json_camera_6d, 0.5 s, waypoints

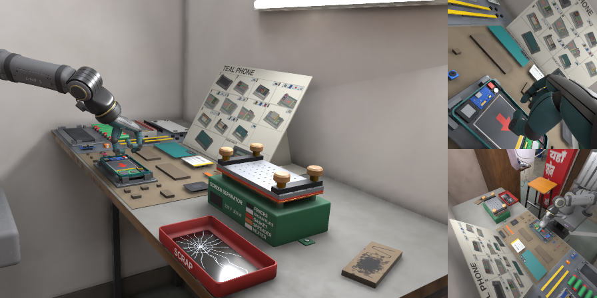R -248 15 1074, -4 96 27, 83 -12 55, 7, tips 15 25 90, 15 54 91, 5 37 61. Base. Camera 353, 4 -96 -26
{"arm": {"position": [-0.248, 0.015, 1.074], "rotation": [-0.564, -0.240, 0.790, 0.825, -0.119, 0.552], "gripper": 0.007, "thumb": [0.015, 0.025, 0.090], "index": [0.015, 0.054, 0.091], "middle": [0.005, 0.037, 0.061]}, "base": [0.000, 0.000, 0.000]}

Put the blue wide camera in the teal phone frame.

{"arm": {"position": [-0.319, 0.003, 1.152], "rotation": [-0.540, -0.248, 0.804, 0.840, -0.108, 0.531], "gripper": 0.009, "thumb": [0.014, 0.024, 0.091], "index": [0.015, 0.054, 0.092], "middle": [0.005, 0.037, 0.061]}, "base": [0.000, 0.000, 0.000]}
